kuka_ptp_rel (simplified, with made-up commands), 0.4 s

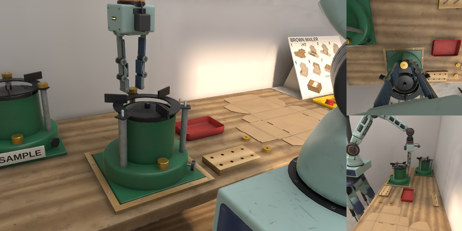R joints -34 29 -29 96 15 59 -14, 521 105 202, 0 -1 -100, 24 -97 1, 34. Torso joints 407. Base. Camera -112 361 398, 79 -48 -39, -50 -87 5

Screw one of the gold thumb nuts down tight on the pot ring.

PTP_REL {A1 7.00, A2 -1.36, A3 9.51, A4 0.20, A5 -5.45, A6 -1.00, A7 -43.32}
